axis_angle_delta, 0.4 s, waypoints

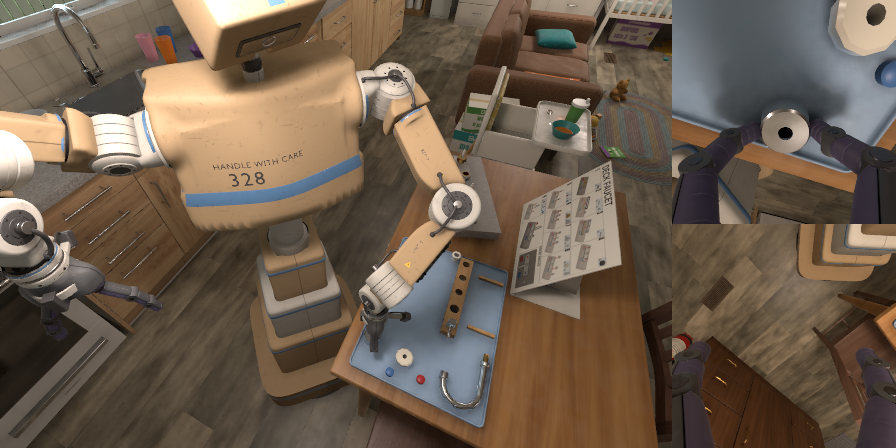R 296 -338 1163, 0 0 -100, 0 100 0, 126, tips 0 -74 146, 0 74 147. L 330 146 778, 0 0 -100, 94 -35 0, 39, tips 0 29 145, 0 -26 146. Base. Camera 639 -44 1663, -62 19 -76, 32 95 -2

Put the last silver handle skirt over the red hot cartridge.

right position: 0.0 0.0 0.0; thumb: 0.0 0.0 0.0; index: 0.0 0.0 0.0
left position: 0.0 0.0 1.8; gripper: 2.4; thumb: 0.0 -2.0 -0.6; index: 0.0 2.7 -1.0
base: 0.0 0.0 0.0
